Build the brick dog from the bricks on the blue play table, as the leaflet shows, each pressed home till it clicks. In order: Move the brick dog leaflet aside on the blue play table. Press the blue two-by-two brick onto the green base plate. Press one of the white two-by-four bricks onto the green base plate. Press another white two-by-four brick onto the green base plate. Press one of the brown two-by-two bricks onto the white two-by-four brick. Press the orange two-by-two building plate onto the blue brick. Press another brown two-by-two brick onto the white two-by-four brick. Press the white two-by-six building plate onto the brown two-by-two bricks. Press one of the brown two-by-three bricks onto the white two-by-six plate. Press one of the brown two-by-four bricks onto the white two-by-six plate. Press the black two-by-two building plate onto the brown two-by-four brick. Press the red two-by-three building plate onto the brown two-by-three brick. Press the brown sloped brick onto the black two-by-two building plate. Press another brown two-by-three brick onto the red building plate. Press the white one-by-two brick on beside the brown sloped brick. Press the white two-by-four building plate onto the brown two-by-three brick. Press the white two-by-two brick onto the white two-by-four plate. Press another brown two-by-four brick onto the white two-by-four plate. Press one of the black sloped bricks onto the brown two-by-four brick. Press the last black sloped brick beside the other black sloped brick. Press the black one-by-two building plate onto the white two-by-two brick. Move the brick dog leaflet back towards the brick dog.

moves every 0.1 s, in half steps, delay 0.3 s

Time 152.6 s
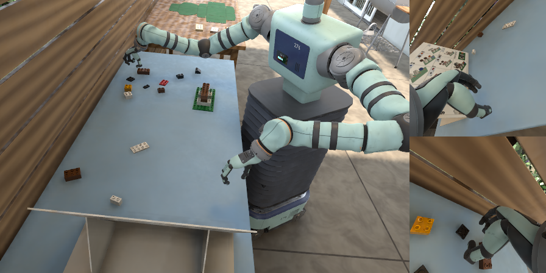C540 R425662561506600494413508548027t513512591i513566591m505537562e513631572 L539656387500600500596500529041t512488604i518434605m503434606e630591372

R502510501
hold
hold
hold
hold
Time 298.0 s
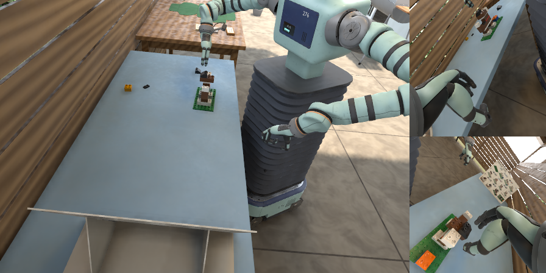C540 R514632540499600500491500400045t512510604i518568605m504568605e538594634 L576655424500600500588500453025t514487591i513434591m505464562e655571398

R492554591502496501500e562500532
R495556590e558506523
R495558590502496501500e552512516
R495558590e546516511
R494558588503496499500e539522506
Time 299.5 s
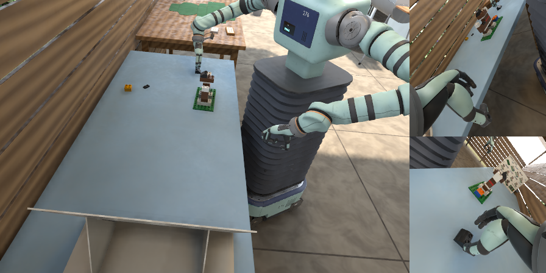C540 R508666596499600500498500400046t512510604i518568605m504568605e568598647 L576655425500600500588500453025t514487591i513434591m505464562e655572398

R500504500
R499512502
R499516502
R500520500
R502520501
R502516501t500503500i500497500m500497500
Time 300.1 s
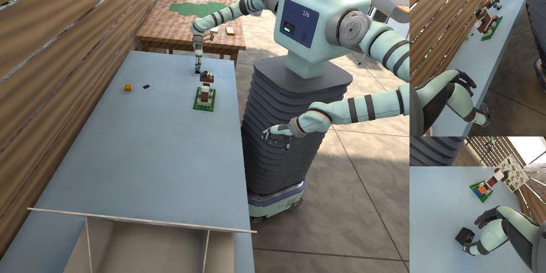C540 R508669596499600500498500400046t512510604i518568605m504568605e568600646 L576655425500600500588500453025t514487591i513434591m505464562e655572398

R502510501t500506500i500495500m500495500
R502506501i500495500
Rt500505500i500495500m500495500
Rt500504500i500495500m500495500
Rt500504500i500495500m500495500
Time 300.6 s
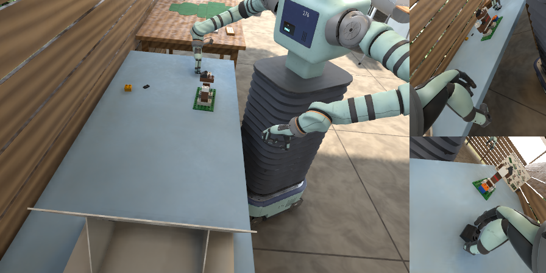C540 R508674596499600500498500400038t512514604i518564605m504564605e568603645 L576655425500600500588500453025t514487591i513434591m505464562e655571398

Rt500504500i500495500m500495500
Rt500499500i500495500m500495500
Rt500505499i500497499m500499499
R502496501t501516496i500492497m500497498
R503486499t502526492i500488496m500495497
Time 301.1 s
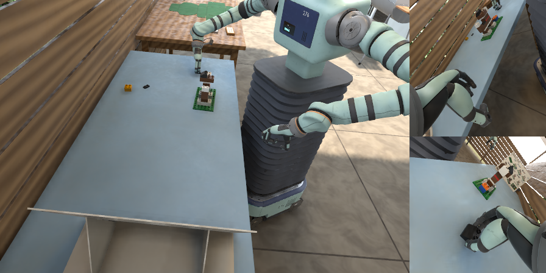C540 R508674596499600500498500400029t513517605i518559605m504559606e568603645 L576655425500600500588500453025t514487591i513434591m505464562e655571398

R502472496t503526492i499486496m500493498
R506458483t503525492i499484495m500491497
R508448464
R513442444500502500500
R517440428
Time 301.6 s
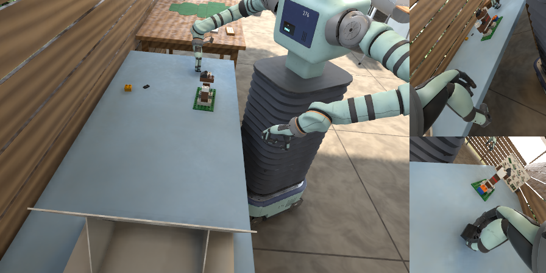C540 R508668595499600500498500400026t513520604i517558605m503559605e568600646 L576655425500600500588500453025t514487591i513434591m505464562e655571398

R518442420498502499500
R519444418498504499500
R519442418498504499500
R518442420
R519444418498502499500e451496481
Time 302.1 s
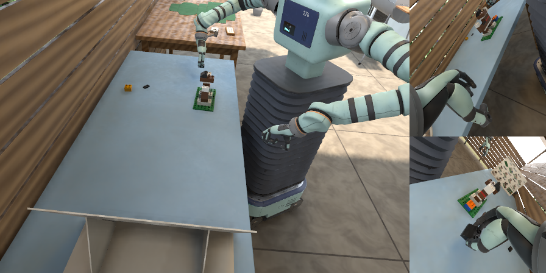C540 R512653575499600501496501400026t513520604i517558605m503559605e562592648 L576655425500600500588500453025t514487591i513434591m505464562e655572398

R518444416498504499500e446504474
R518446416e440508467
R518448416497502501500e437514459
R517454413497504501500e434524448
R518466411e433534437
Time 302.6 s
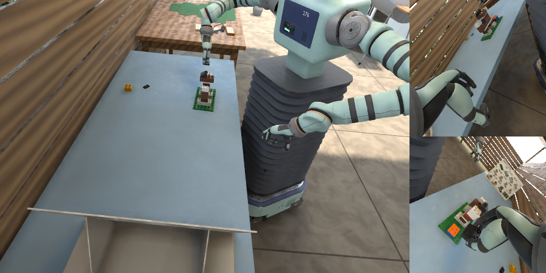C540 R517639553500600501493501400026t513520604i517558605m503559605e547591642 L576655425500600500588500453025t514487591i513434591m505464562e655571398

R518486420498502499500e445542434
R516504434e463546438
R512526457
R506538478
R503532493
